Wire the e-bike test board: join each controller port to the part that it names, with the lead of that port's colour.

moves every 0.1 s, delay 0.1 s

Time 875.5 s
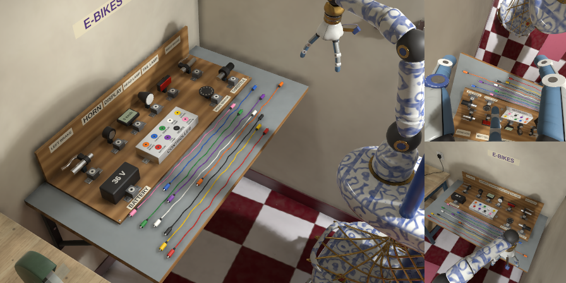C546 R597767618500600500439500421142t500418647i571541647m429541647e642709550

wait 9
Rt500501500i499499500m501499500
Rt500507500i491495501m509495501
Rt500525506i475486506m525486506
Rt500541506i469482505m531482505
Rt500538502i469482501m531482501
Rt500524499i476486498m524486498
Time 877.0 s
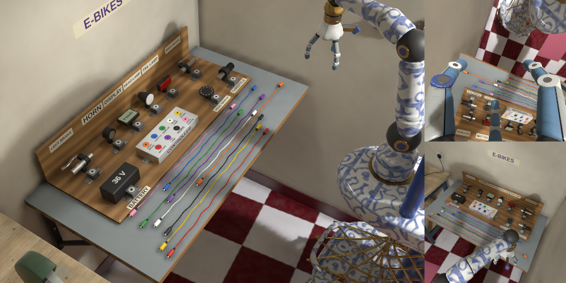C546 R597767618500600500439500421085t500451653i544526652m456526652e642709550

Rt500515496i482490495m518490495
Rt500511495i489494496m511494496
hold
hold
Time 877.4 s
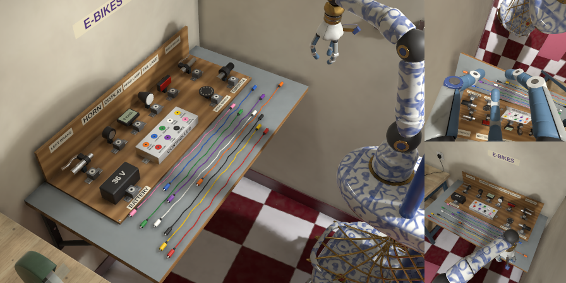C546 R597767618500600500439500421036t500474648i522513647m478513647e642709550

hold
hold
B502502500
B507508501
B514516503
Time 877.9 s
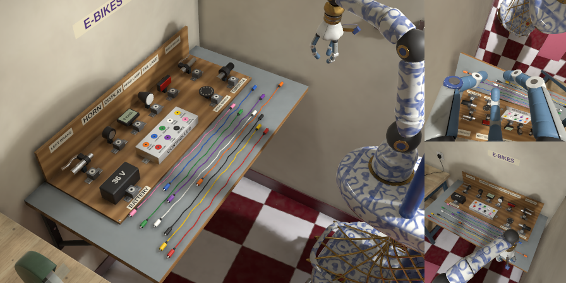C546 R596767617500600499439500421034t500475647i521513647m479513647e641709550

B521524505
B527531507
B533538508
B537543508
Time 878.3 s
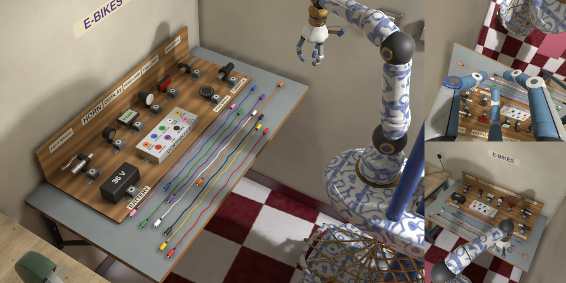C546 R577767613500600499441500419034t500475647i521513647m479513647e624709546

B541547509
B543549510
B544551510
B543550510
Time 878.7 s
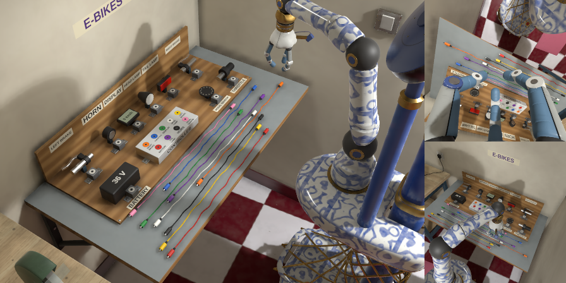C546 R547767604500600499443500418034t500475647i521513647m479513647e596709539

B542548509
B539545509
B535540508
B530534507
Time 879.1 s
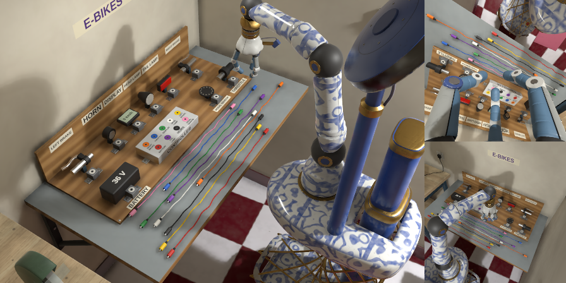C546 R520767596501600500445500416034t500475647i521513647m479513647e570709532

B524527505
B517520504
B509512502
hold
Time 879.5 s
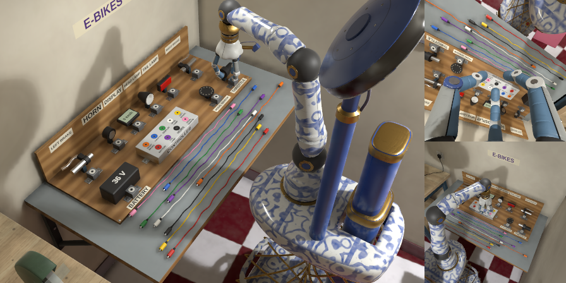C546 R507767591501600500446500416034t500475647i521513647m479513647e558709528

hold
hold
hold
hold
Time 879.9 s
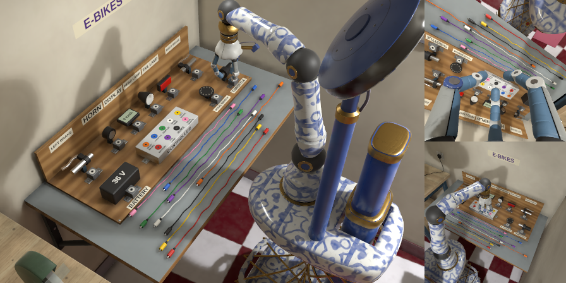C546 R507767591500600500446500416034t500475647i521513647m479513647e558709528

R502500500
R503500500 B502501500
R505500500 B505503500
R507500500 B507504500
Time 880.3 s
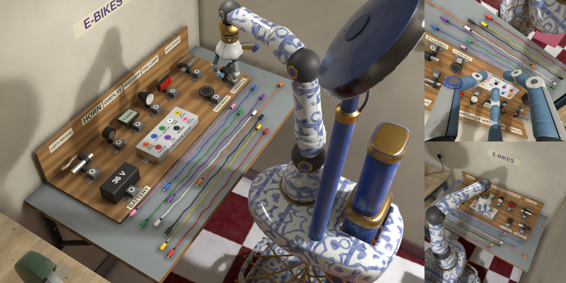C546 R508767591500600500446500416034t500475647i521513647m479513647e558709528

R509500499 B508504500
R512499499 B510505500
R513500499 B511506500
R513500499 B512507500
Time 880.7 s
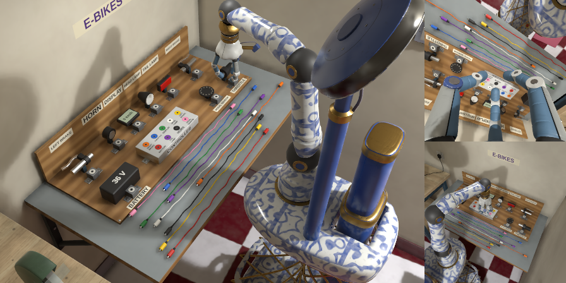C546 R508767591500600500446500416034t500475647i521513647m479513647e558708527

R515500499 B513507500
R516500499 B514508500
R515500499 B514508500
R515499499 B514507500
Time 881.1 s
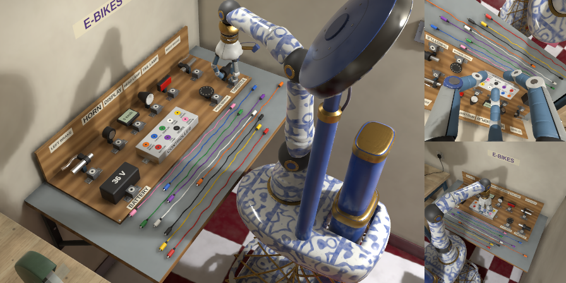C546 R508767591500600500446500416034t500475647i521513647m479513647e556708525

R515499499 B513507500
R514500499 B512507500
R513500498 B511506500
R512500499 B510505500
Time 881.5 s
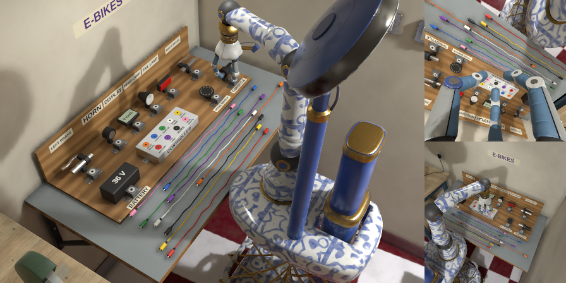C546 R508767591500600500446500416034t500475647i521513647m479513647e554708524

R510500501 B509505500
R507500500 B507504500
R505500499 B505503500
R504500500 B503501500
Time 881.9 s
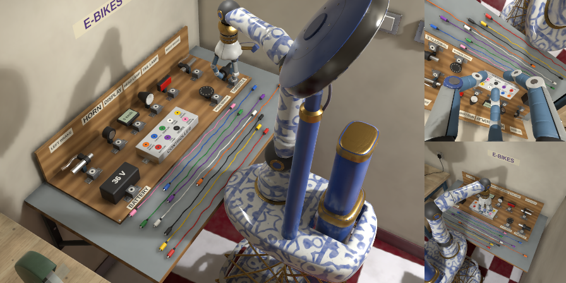C546 R508767591500600500446500416034t500475647i521513647m479513647e553708524

hold
hold
hold
hold
hold
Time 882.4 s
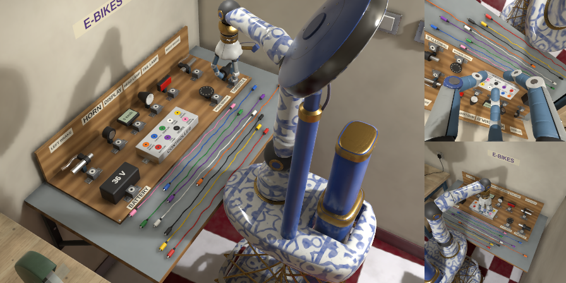C546 R508767592500600500446500416034t500475647i521513647m479513647e553708524

R496489495499509500500t500504500i496497500m504497500
R491481489499518501500t500505500i495497500m505497500
R484492481498526501500t500505500
R478508474497531501500t500503499i495497498m505497498
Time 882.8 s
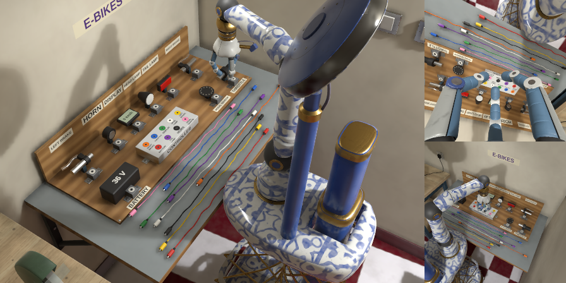C546 R504763587499600498428498431024t500480647i517510647m483510647e554708523

R477517473497533501500t500508497i489494495m511494495
R479520475497534501500t500501500i499500500m501500500
R481521478496535501500
R482521480496534500500i505503502m495503502
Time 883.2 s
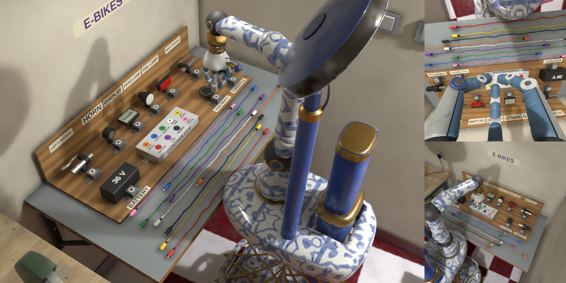C546 R494771576497600495403496474016t500483646i513508646m487508646e555708522

R483520480495534500500
R484520481495534500500
R485520481495534499500
R485520482495534499500
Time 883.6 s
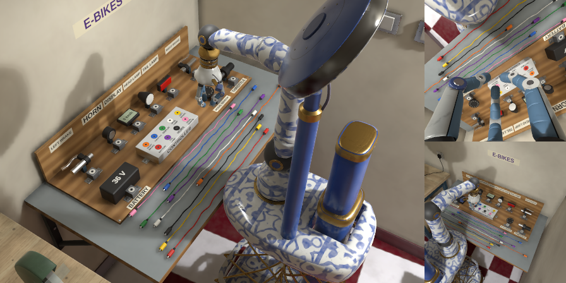C546 R487780567495599490403497525021t500482646i516510646m484509646e553708521

R484520482495534499500
R485519482495534498500
R485519482495534498500
R485520482495534498500
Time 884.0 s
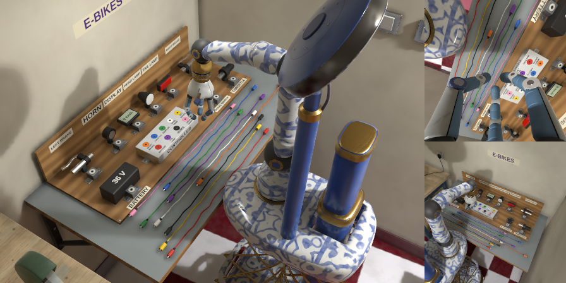C546 R480789559492599487428504569021t500482646i516510646m484510646e550708522

R485521482494534498500
R484520482494533497500
R484521481494533497500
R483522480494534497500
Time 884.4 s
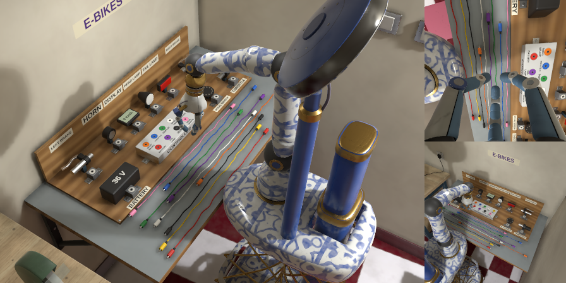C546 R473798551490598483470513595021t500482646i516510646m484510646e546708523

R483522480494534497500
R483523479493533496500
R481526477493533496500
R480529476493532496500
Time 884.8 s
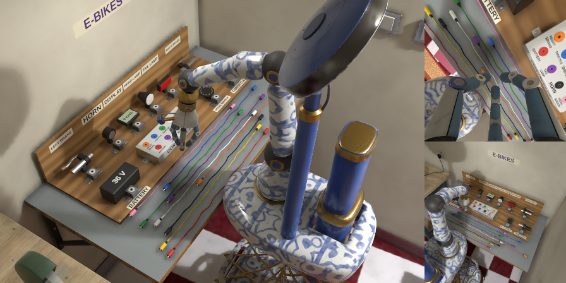C546 R466809542487597480520522595021t500482646i516510646m484510646e539708524

R478535475494528496500
R479539475495523496500
R484537482497514498500
R491530490
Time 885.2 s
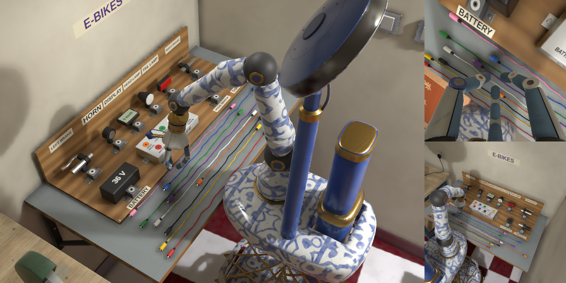C546 R457825532486596478552526581021t500482646i516510646m484510646e525711527

R497517496
hold
R500500500
hold
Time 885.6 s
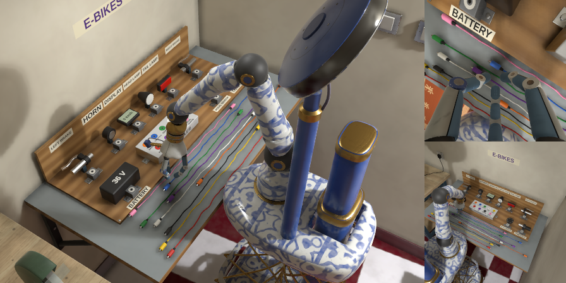C546 R456829531485596478552527581021t500482646i516510646m484510646e522712527

hold
hold
R497506499
R493512497
R492517497500499500500
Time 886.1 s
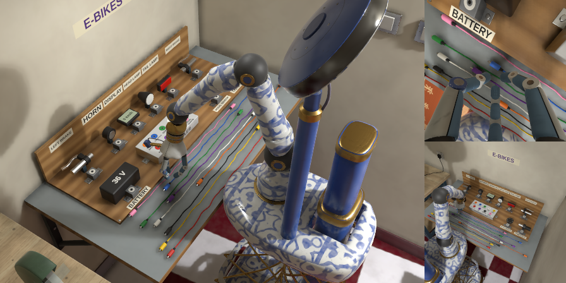C546 R455831531485596478552527581021t500482646i516510646m484510646e519714528

R494519497
R496517499
R498513500e488505500
R500510500e491504499
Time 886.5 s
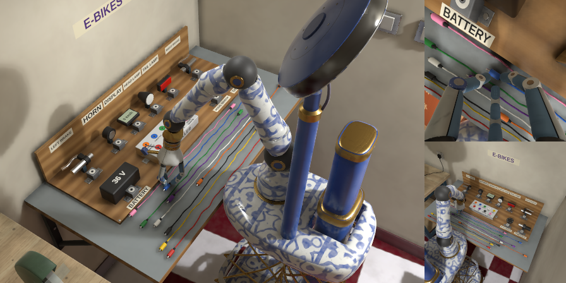C546 R453839530486596477551527582021t500482646i516510646m484510646e513716529

R500508499
hold
hold
hold
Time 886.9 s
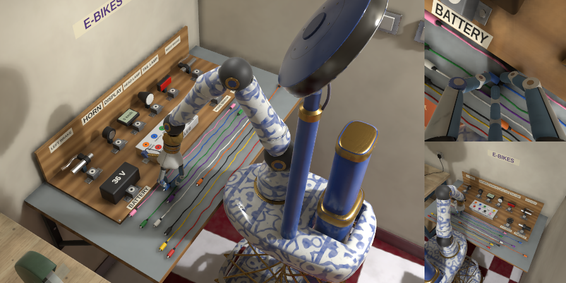C546 R453841529485596477551527582021t500482646i516510646m484510646e511717529

R500502500t500499501
hold
R500502498
R499503496500500499500
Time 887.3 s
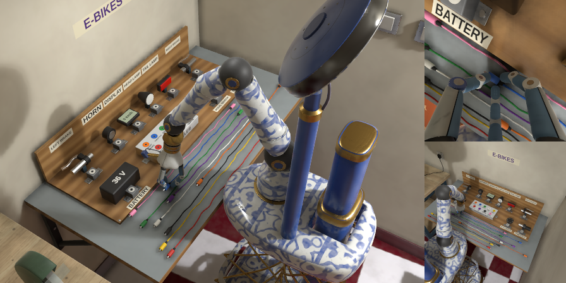C546 R453841529485596477551527582021t500482646i516510646m484510646e511717529

R498503495
R497503496
R498503497t500496502
Rt500495502
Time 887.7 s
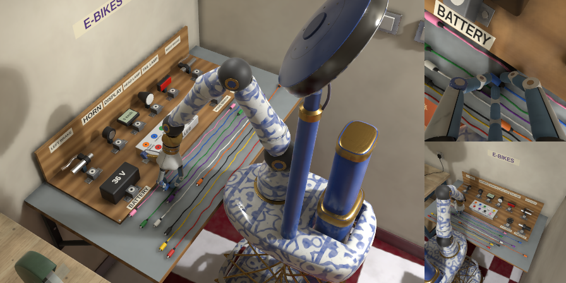C546 R452841528486596477551527581019t500484645i516510646m484510646e511717529

hold
Rt500496502
hold
hold
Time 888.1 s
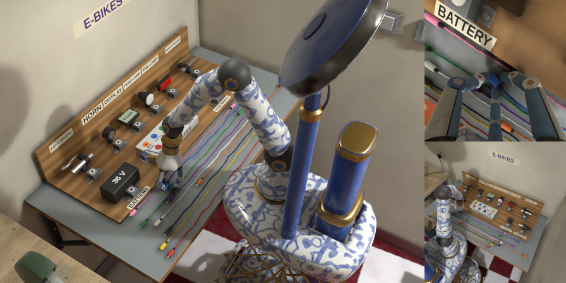C546 R452842528486596477551527582023t500479648i516510646m484509646e510718529

Rt500501499i497498500m503498500
Rt500502499
Ri496498500m503498500
Ri496498500m504498500
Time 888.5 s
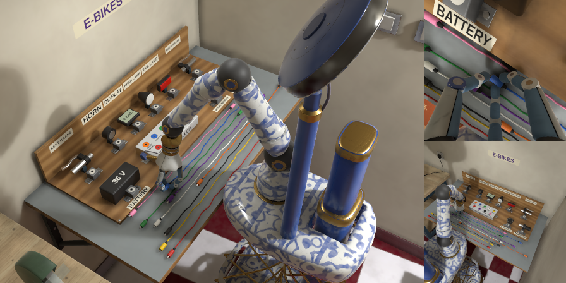C546 R452842528486596477551527582019t500480647i514508646m486508646e510718529

Rt500504498i497498498m503498498
Rt500507497i493496496m508496496
Rt500510496i488494493m512494493
hold
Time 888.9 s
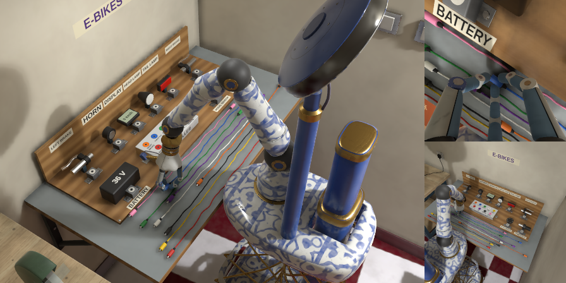C546 R452842528486596477551527582014t500483646i513506646m488506646e510718529

R500500500t500506497m510497495
R500500500t500501499i495500498m505501498
Rt500499500i496501499m504501499
R500500500
hold
R500500500t500501500i496499499m504500499
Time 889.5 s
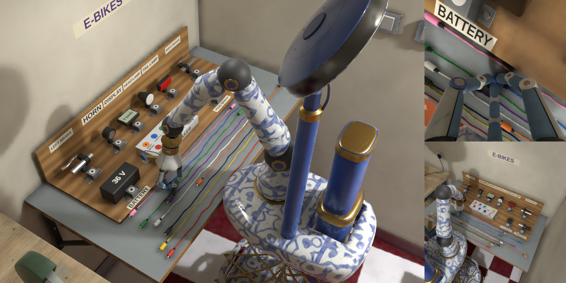C546 R452842528486596477551527582010t500485645i511505645m489505645e510718529

R500499500i496499498
R500497500
R500495500
R500495500t500501500m505499498
R500496500t500502499i494498497m506498497
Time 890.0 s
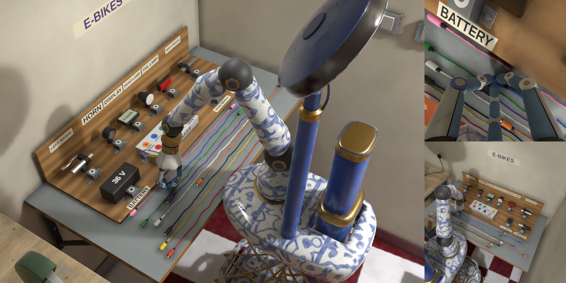C546 R452840528486596477551527582009t500486645i511505645m489505645e512717528

R500497501t500504498i492497496m508497496
Rt500505499i491497496m509497496
R500500500t500504498i490496495m510496495
Rt500503499
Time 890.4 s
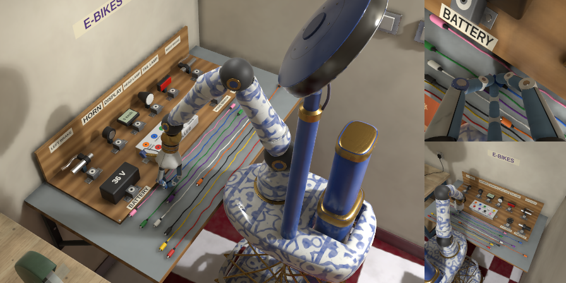C546 R452839528486596477551527582005t500491643i511504645m489503645e512717528

hold
Rt500501500
Rt500498501i494500497m506500497
Rt500490502i503505500m497505500
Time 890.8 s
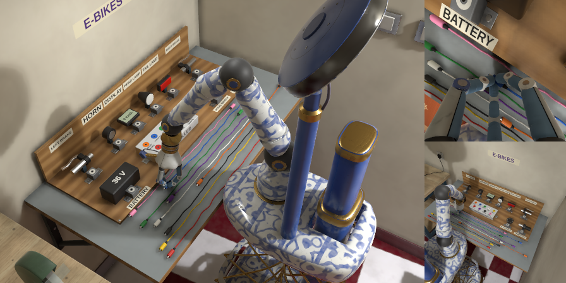C546 R452839528486596477551527582005t500490643i511503645m489503645e512717528

Rt500485503i510509501m490509501
Rt500487503i512509502m488509502
Ri509506502
Rm496503501
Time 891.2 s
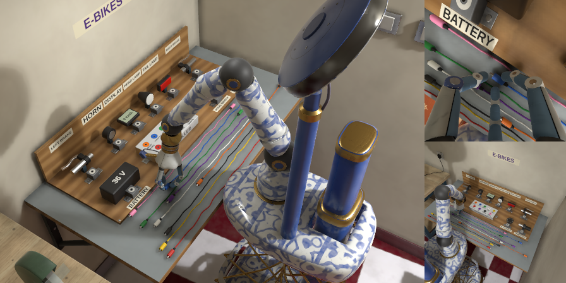C546 R452839528486596477551527582033t500475647i521512646m479512646e512717528

Rt500499500i501501500
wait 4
R501494501t500505500i496498500m504497500
R502488502
R504482505t500505500i496498500m504497500
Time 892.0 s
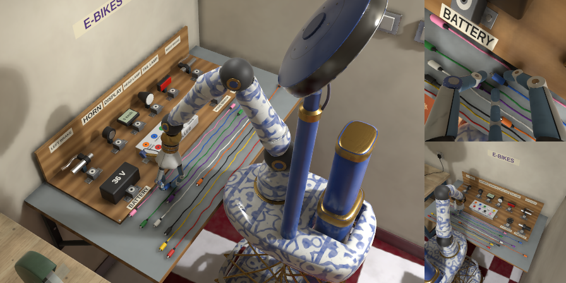C546 R452838528486596477551527582031t500477647i521512646m480512647e514716528

R506480508t500503500i496498500m504498500
R506483509t500503499i497498499m504498499
R505488508t500506497i493496497m508496496
R503494505t500501500i500499500m501499500
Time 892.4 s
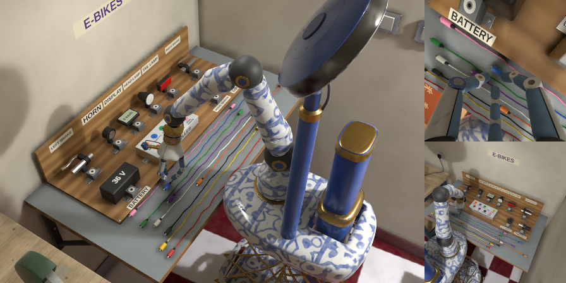C546 R454830531486596477551527582021t500482646i516510646m485509646e520713527

Rt500503500i497498499m504498499
Rt500505498i494496497m507496497
Rt500498501i501501501m497502501
hold
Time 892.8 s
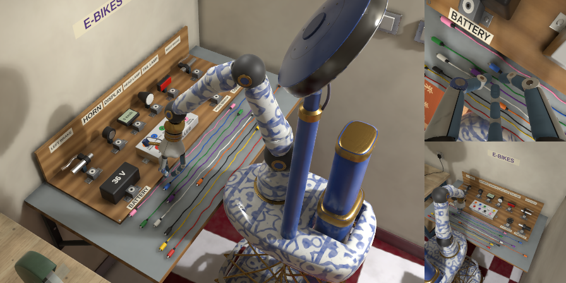C546 R455829532486596477551527582009t500487644i511506644m491505644e520713527

hold
hold
hold
hold
hold
